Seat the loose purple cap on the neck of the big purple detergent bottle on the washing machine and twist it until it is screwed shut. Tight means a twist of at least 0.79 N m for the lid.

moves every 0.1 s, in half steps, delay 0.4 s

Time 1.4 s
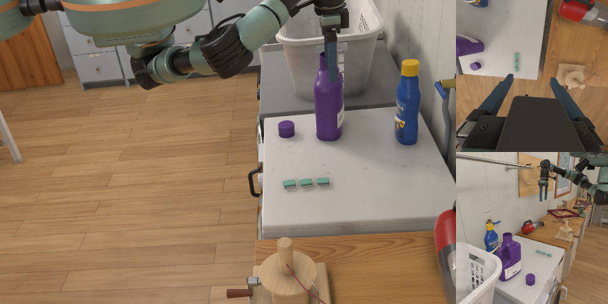C533 R542629520500600500493500400080e486589475

hold
R498506510
R494516526
R490528549
R485540568500498500500
R481548582501496498500
R478554587501494498500
R479554590501494498500
R480554593502492496500
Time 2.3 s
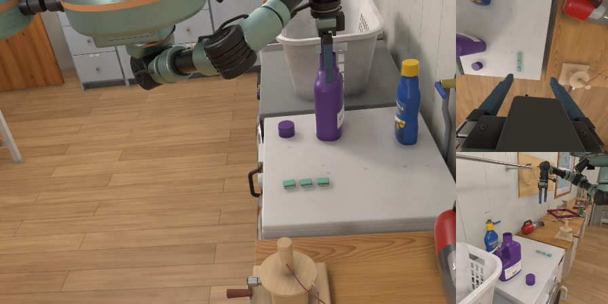C533 R541633527500600500493500400080e488590476

R480554593500490496500
R479554592500490496500
R479554592503490495500
R480556593503490495500
R480554593503490495500
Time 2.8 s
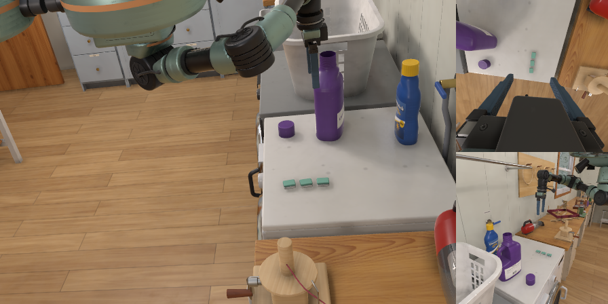C533 R535649554503600500501500400080e500595487

R480554593502490496500
R480556593502490496500
R481558591501490494500
R480560588503490495500
R482562584503490495500
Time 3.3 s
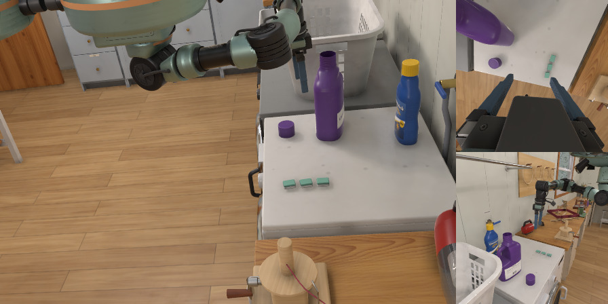C533 R529665580507600501510500401080e510601505

R484568581502490496500
R483572578502492496500
R483576574502492496500
R485580568502494496500
R488580558502496496500
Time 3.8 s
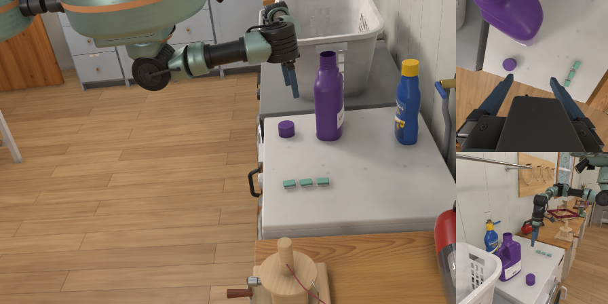C533 R524682604511599502520500402080e514609528

R489576546501498498500
R493562534
R496542522
R497524512
hold
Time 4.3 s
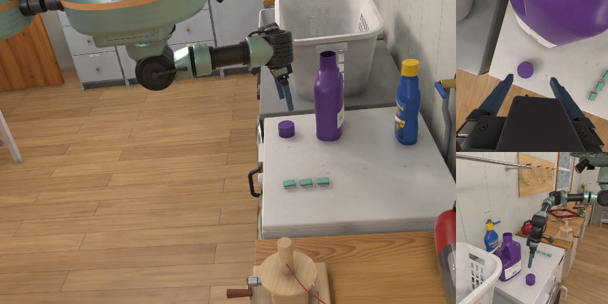C533 R520704621513599503524500403080e512621546

hold
hold
hold
R500514500500500500494
R501532498
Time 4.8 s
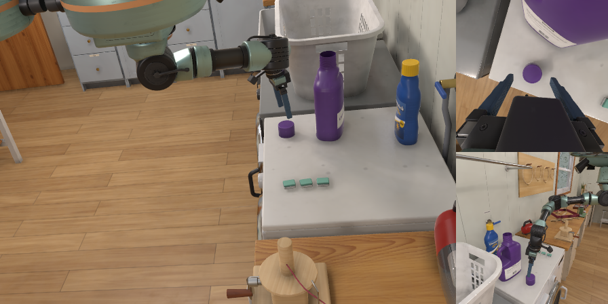C533 R519710624513599503524500403080e511625550

R501548498
R500558500
R498560499
R498558499
R500546500
R500530500
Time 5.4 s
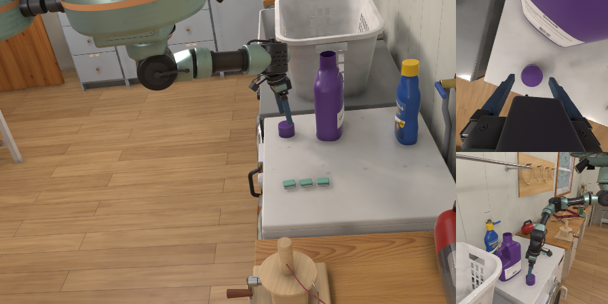C533 R519719624513599503524500403074e509630551

R500514500
hold
hold
hold
R500500500500500500460
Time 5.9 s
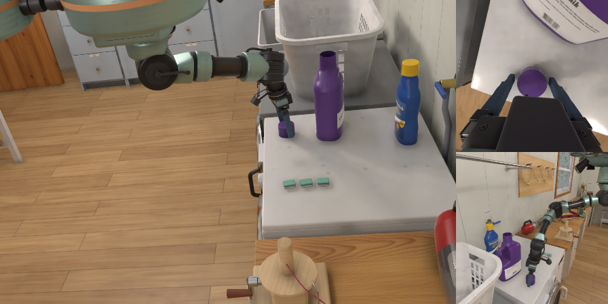C533 R519730624513599503524500403074e507635553

R500500500500500500460
R500500500500500500460
R500500500500500500460
R500500500500500500490
R500500500500500500490
R500490500500500500490
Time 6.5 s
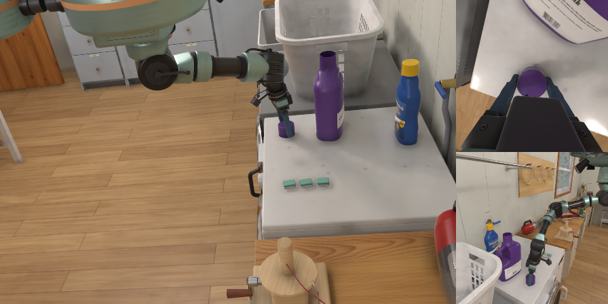C533 R519730624513599503524500403057e507635553

R500472500
R502450501
R504428500e513470486
R505412498500498500500e515462483
R503402499500496500500e515448483
R504402500
R504406502499496502500
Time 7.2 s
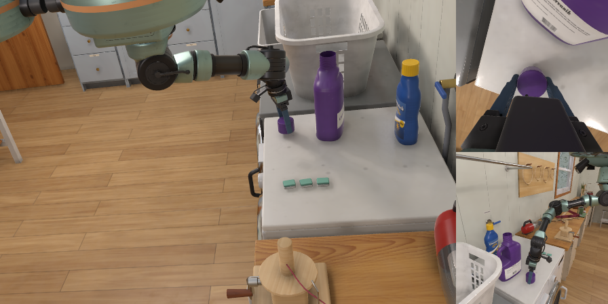C533 R519724624514599504524500403057e509632552

R506412501499496502500
R509418500500496500500
R512424499500496500500
R513428500
R518432500500496500500
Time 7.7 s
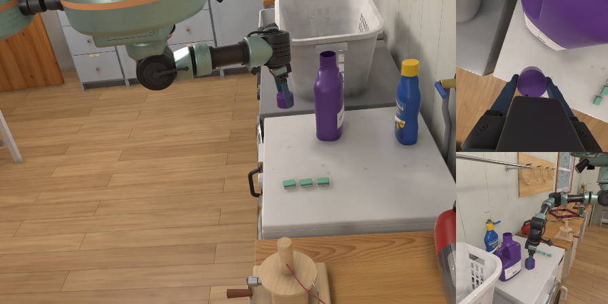C533 R520698624513599504527500404057e512619548

R521436499
R523442498498498499500
R524446500500498500500
R529450500500496500500
R531456499
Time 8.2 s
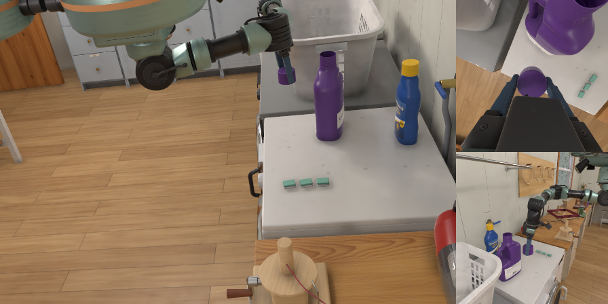C533 R524676623513599505531501405057e512606545

R534462498
R536466499500498500500
R540470499
R543476498
R545482499
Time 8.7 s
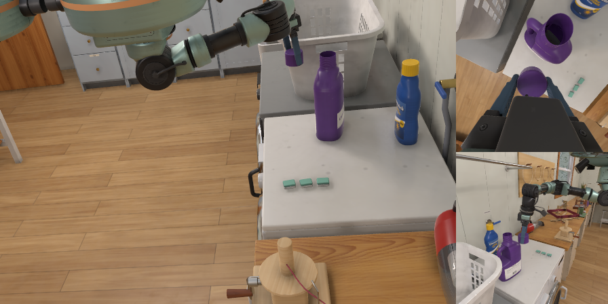C533 R531663623513599505533500406057e512601546

R547488498
R550492497
R554498499
R549502499
R540504499
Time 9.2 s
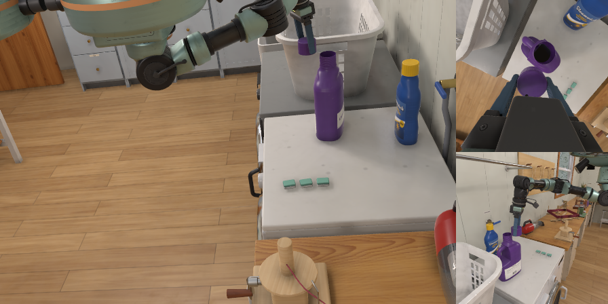C533 R543655623512599505534500406057e510599550

R527504499
R511506501
R502506501
hold
R500502500500498500500
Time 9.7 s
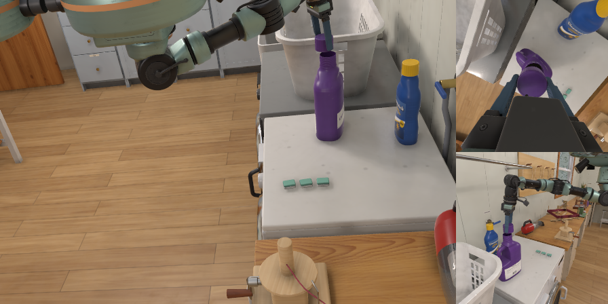C533 R555655622512599505534500406057e509600555

R500500500
R500500500500500500500
hold
hold
R500502500
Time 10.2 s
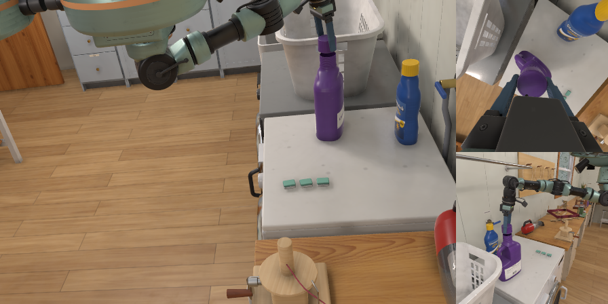C533 R557656623513599505535500406057e509601556

R500506500
R500510500
R500512500
R500512500
R500512500
R500512500
R500512500
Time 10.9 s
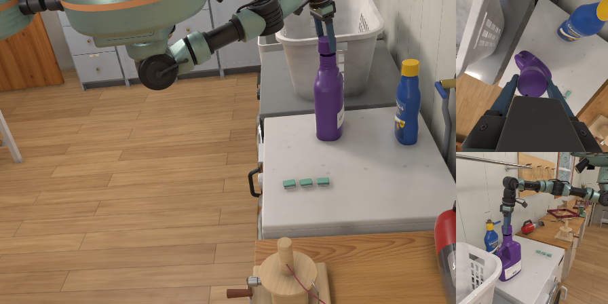C533 R557657623513599505534500406057e509602556

R500512500
R500512500
R500510500
R500510500
R500512500
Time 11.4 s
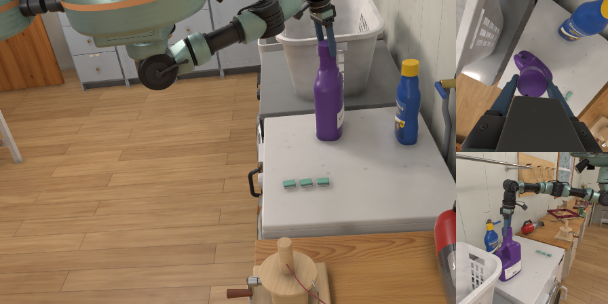C533 R557661623513599505534500406057e509603555

R500512500
R500512500
R500512500
R500510500
R500510500
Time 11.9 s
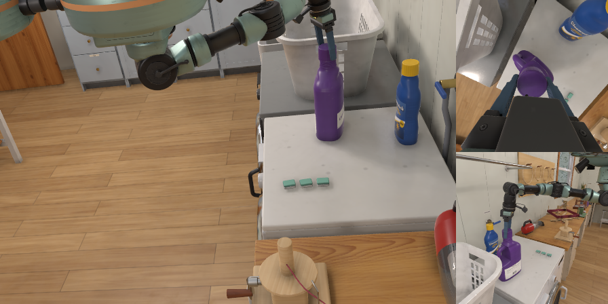C533 R557664623513599505534500406057e509605555

R500512500
R500510500
R500506500
hold
hold
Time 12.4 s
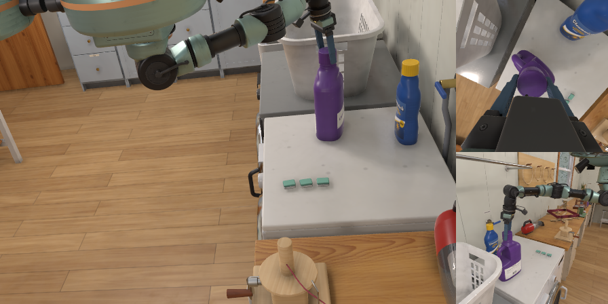C533 R557667623513599505534500406057e510606555

R500502500500500500513
hold
hold
hold
R500500500499500502500
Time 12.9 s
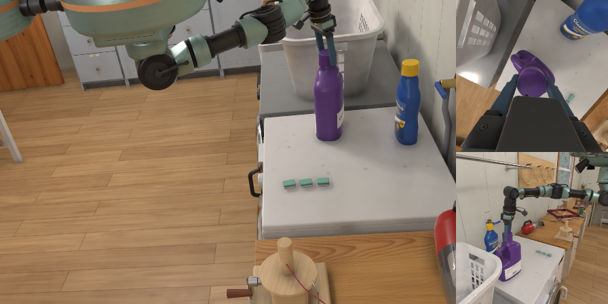C533 R557668622513599505534500406057e510607555

R500498500497500507500
R500498500497500512500
R497500501496500514500
R497502501496500514500
R498502499495500511500
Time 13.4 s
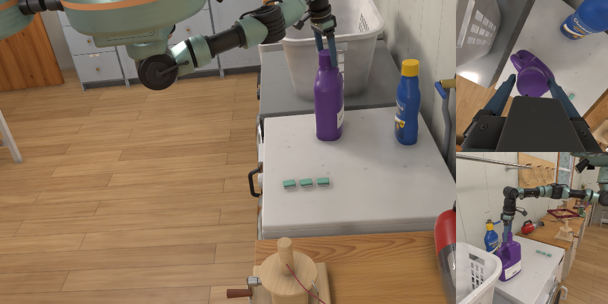C533 R557668622512599504534500406070e510607555

R496500498497500505500
R498500499499500502500
hold
hold
hold
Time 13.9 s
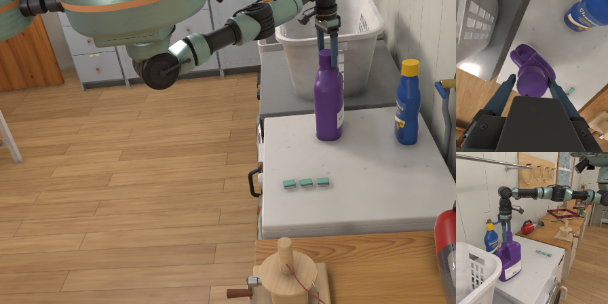C533 R556668622500600500534500406070e504608568

R500500500500500500460
R500500500500500500460
R500500500500500500460
R500500500500500500490
R500500500500514500490
R500500500500542500490
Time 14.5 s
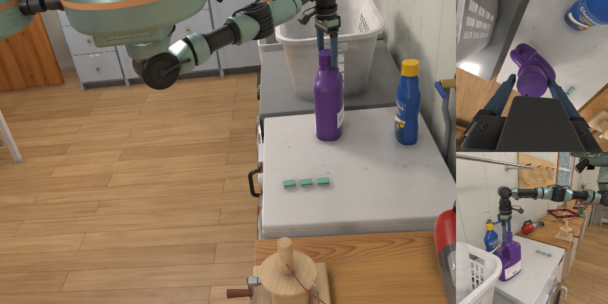C533 R556668622500600500534500406058e503608569

R500500500500570500500
R500500500500592500500
R500500500500606500500
R500500500500610500500
R500502500500610500500
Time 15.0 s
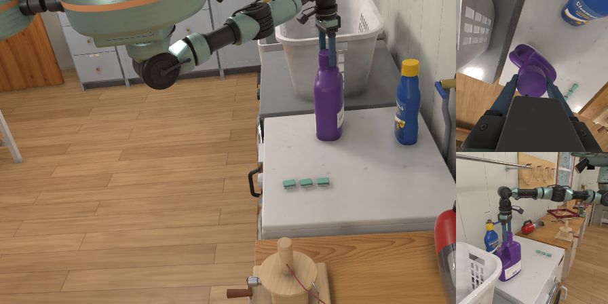C533 R556668622500600500513500401057e503608569

R500502500500610500500
R501502498500610500500
R501502498500610500500
R499502497500610500500
R499502497500610500500
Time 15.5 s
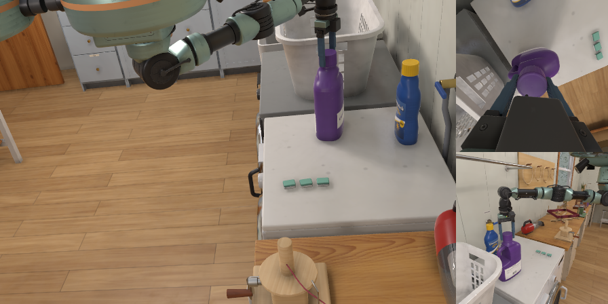C533 R556668622500600500431500427057e503608569

R498502499499610502500
R497502501500610500500
R497502501500610500500
R499504502502610501500
R499504502500610500500
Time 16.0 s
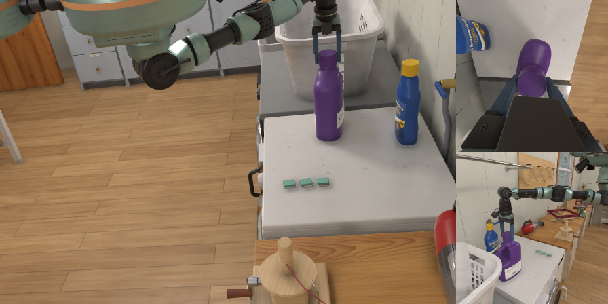C533 R556669622500600500405500532057e503608569

R499504502500610500500
R498504504502610501500
R498504504502610501500
R498504504500600500500
R498504504500582500500
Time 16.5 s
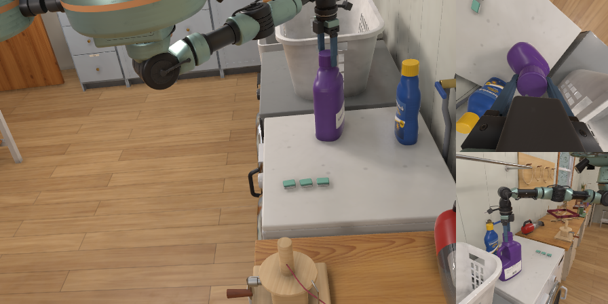C533 R556669622500600500480500598057e503608569

R498504504502562501500
R498504504502546501500
R498504504500528500500
R498504504500512500500
R501504503
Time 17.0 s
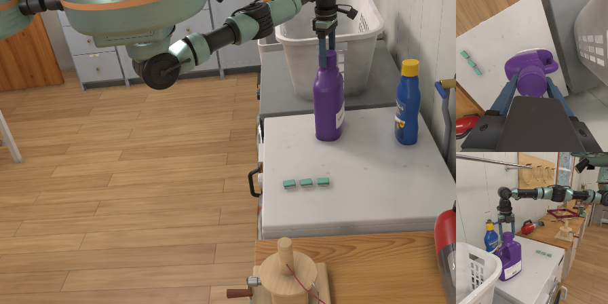C533 R556669622500600500564500577057e503608569

hold
hold
R504490497
R505478489
R508470469
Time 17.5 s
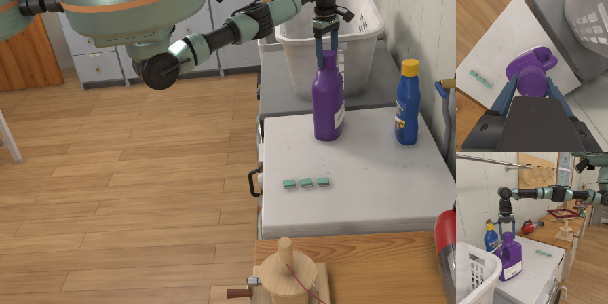C533 R556669622500600500576500564057e503608569

R511466445501498498500
R515472423501488498500
R519470409500478500500
R521476404499470502500
R519482405500466500500
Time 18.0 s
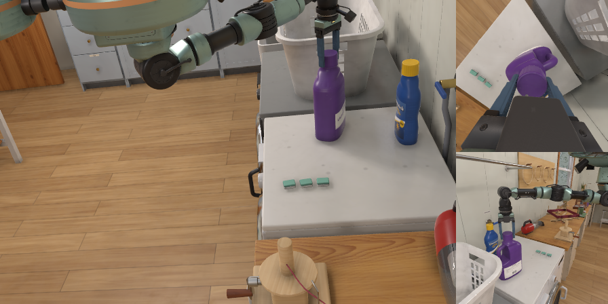C533 R558667618500600500576500564057e508606559

R516488410500464500500
R518486416500464500500
R515488421500464500500
R514488425500464500500
R513488426500464500500
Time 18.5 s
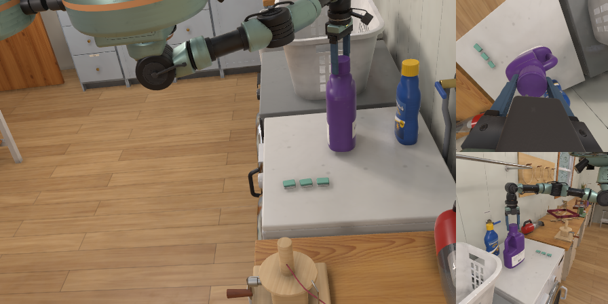C533 R563665593500600500558500581057e514604534

R510488427500464500500
R508488428500464500500
R505488429500464500500
R500488429500464500500
R498488430500464500500
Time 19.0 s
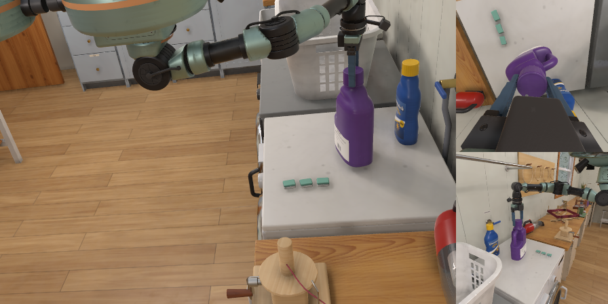C533 R568665572500600500527500596057e513604518

R495488431499464502500
R493488430499464502500
R489488430500464500500
R485488429500466500500
R483488430500464500500
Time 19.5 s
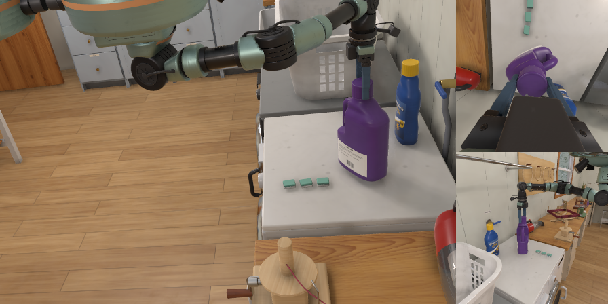C533 R569665553500600500492500600057e510604504

R479488428500464500500e470512446
R474488428500464500500e468510447
R469488425499464502500e460500445
R463488425499464502500e455492445
R457488422499464502500e446498441
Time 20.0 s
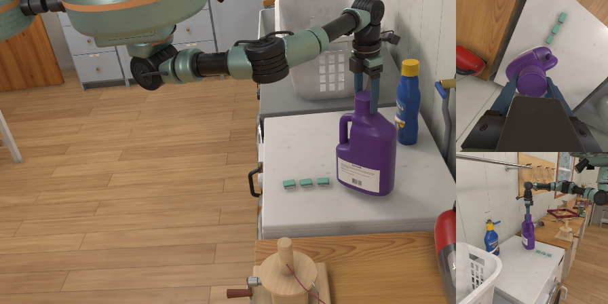C533 R566665533500600500459500591057e503605489

R453488418499466502500e443500444
R451488412499468502500e435496445
R452488415500476500500e434498449
R456488426500486500500e440498458
R465498443500494500500e454500471
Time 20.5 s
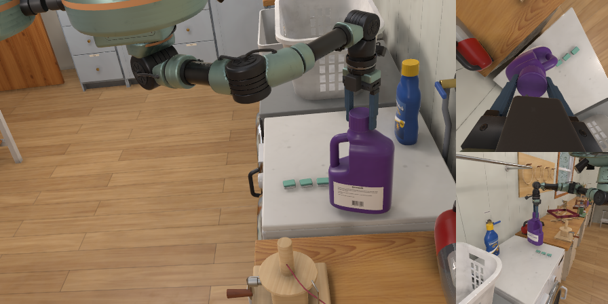C533 R557664512500600500430500571057e490606473

R475508459e469508481
R486514478e479508488
R494518490e492510494
R496514498e495510497
R497506501e498504499
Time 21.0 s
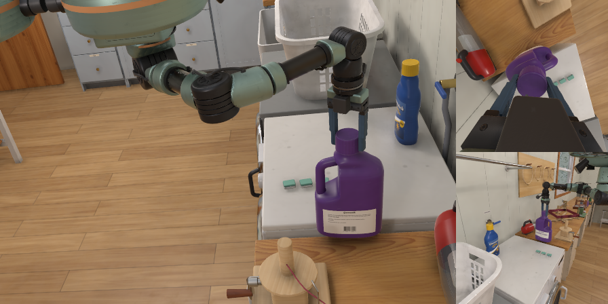C533 R546666492500600500420500559057e476608463

R497502501500500500500e498502499
R500504500
R500506500
hold
hold
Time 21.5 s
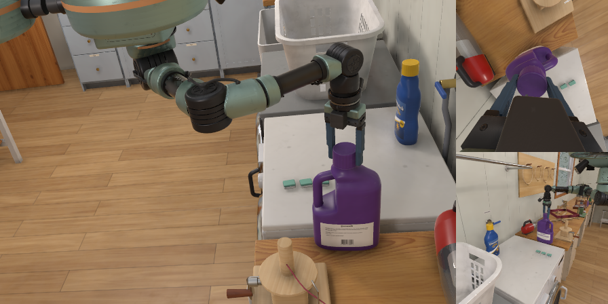C533 R544671490500600500420500560057e474611462

R500510500500506500500
R500516500500512500500
R500520500499520502500
R500524500499526502500
R500526500500528500500
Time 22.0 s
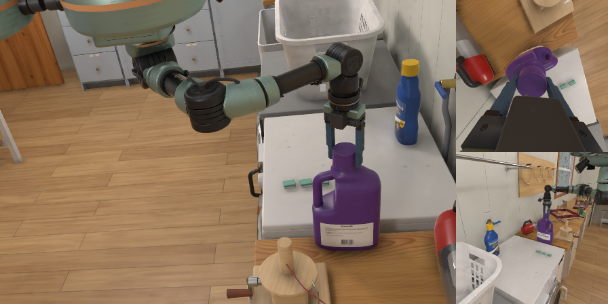C533 R544671490500600500420500560057e474610462

R498528499499528502500
R498528499499530502500
R498528499500532500500
R499528497500530500500
R498528499499528502500
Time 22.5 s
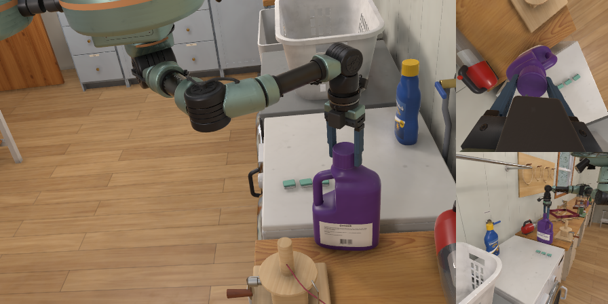C533 R544671490500600500430500572057e475610462

R498528499499530502500
R498528499500530500500
R498528499500532500500
R500528500502530501500
R501528503502524501500
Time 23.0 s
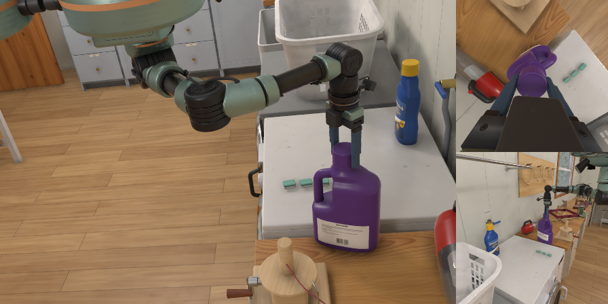C533 R544671490500600500451500587057e475610462

R503528504502520501500
R503528504502518501500
R503528504502518501500
R503528504502518501500
R503528504502516501500
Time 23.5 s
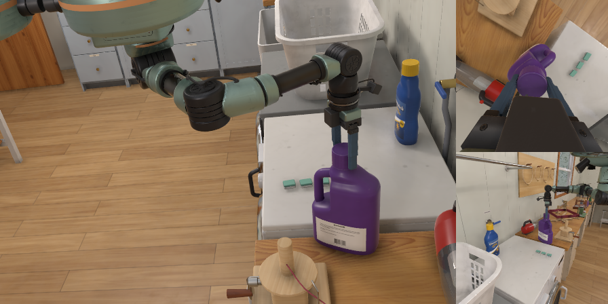C533 R544671490500600499468501595057e475610462

R503528504502514501500
R504492500499500502500
hold
hold
hold
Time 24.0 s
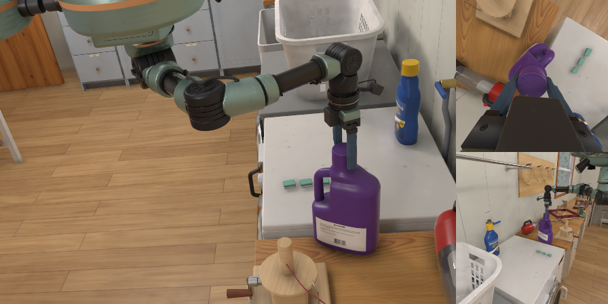C533 R544671490500600498475501597057e475610463

hold
hold
R500476500
R501462503
R506456512
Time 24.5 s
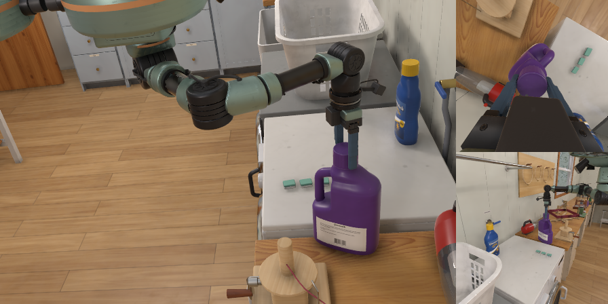C533 R544671490499600498474501597057e475609463

R512462526
R523472544
R533484562
R540488579501508498500
R544488589501518498500
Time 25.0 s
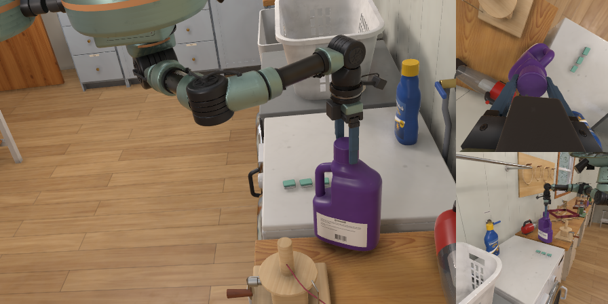C533 R546666491499600498474502597057e477606464

R547488593501524498500
R546488590501528498500
R540488588501530498500
R533488589499530497500
R526488590499532497500
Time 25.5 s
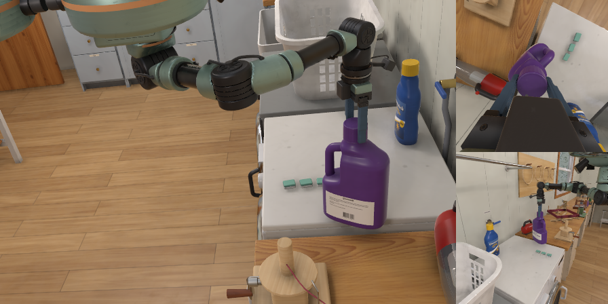C533 R556665511499600498483501599057e493605477

R522488593501534498500
R515488594501534498500
R510488596501534498500
R504488595500536500500
R497486594500536500500
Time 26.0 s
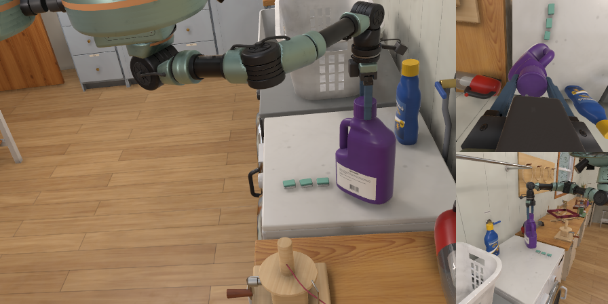C533 R566665536500600499513501599057e506604495

R491486593501534498500e516506563
R488488594501534498500e513506566
R483490596501536498500e509498569
R480488599501536498500e506498571
R475486599501534498500e502496574
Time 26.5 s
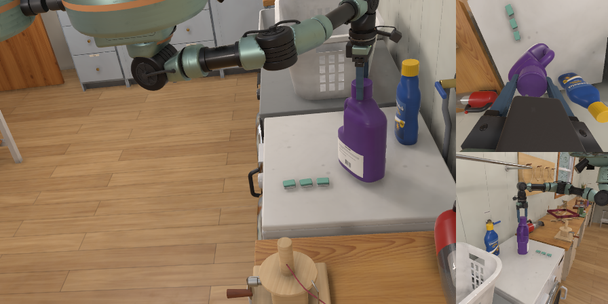C533 R569665562499600499545501589057e513605514

R472486600503530499500e499494577
R472486600503528499500e495498584
R475488599501526498500e487498591
R476490597501520498500e479494596
R476488593501512498500e471498595
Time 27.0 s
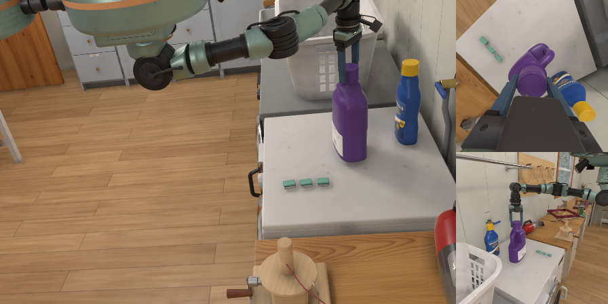C533 R564665589500600499572500569057e514606534

R479490576e469502585
R484496557500502500500e466502572
R490504531e474506550
R494510513e484506524
R499508502e492506507
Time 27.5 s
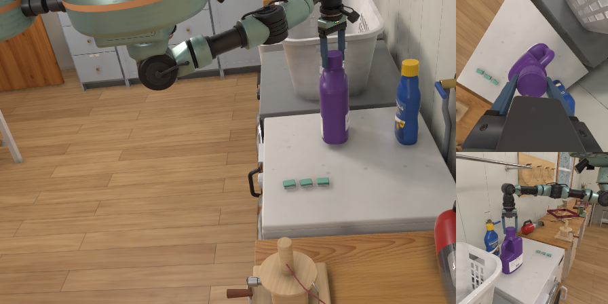C533 R557665616500600500584500555057e508607559

R500498500
hold
hold
hold
R500490500
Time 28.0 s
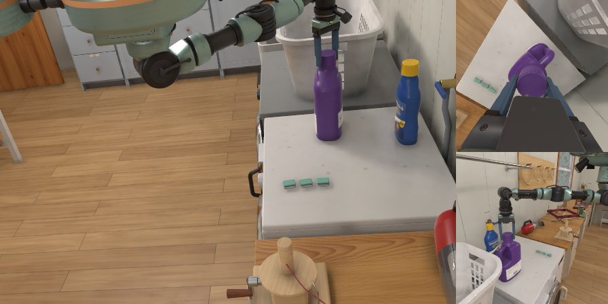C533 R556669622500600500584500554057e504609567

hold
hold
hold
R498488499
hold
